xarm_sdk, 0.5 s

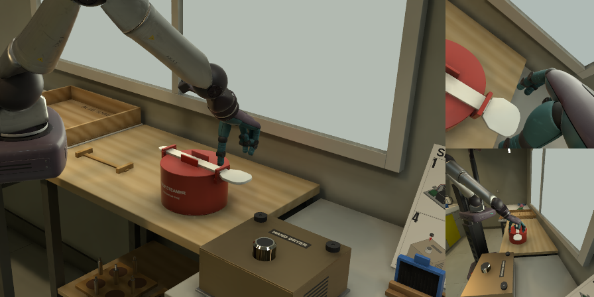R 543 -42 174, -1 2 -100, 86 51 0, 85, tips 15 -3 125, 24 97 126, 6 97 126, -10 40 64, -21 39 59. Base. Camera 88 -1333 735, 29 88 -37, 95 -30 2
arm.set_servo_cartesian([543.3, -41.9, 174.2, 179.8, -1.2, 120.6])
arm.set_gripper_position(749)
arm.move_thumb(15.2, -3.0, 124.7)
arm.move_index(23.9, 96.5, 125.6)
arm.move_middle(5.9, 96.6, 125.6)
arm.move_ring(-9.8, 40.0, 64.3)
arm.move_little(-21.4, 38.7, 59.3)
base.move(0.0, 0.0, 0.0)

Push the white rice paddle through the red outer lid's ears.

arm.set_servo_cartesian([502.6, -65.4, 230.6, 179.9, -1.3, 120.7])
arm.set_gripper_position(750)
arm.move_index(23.8, 97.1, 125.5)
arm.move_middle(5.9, 96.5, 125.7)
arm.move_ring(-9.8, 40.1, 65.7)
arm.move_little(-21.0, 38.7, 59.4)
base.move(-0.2, 0.2, 0.0)
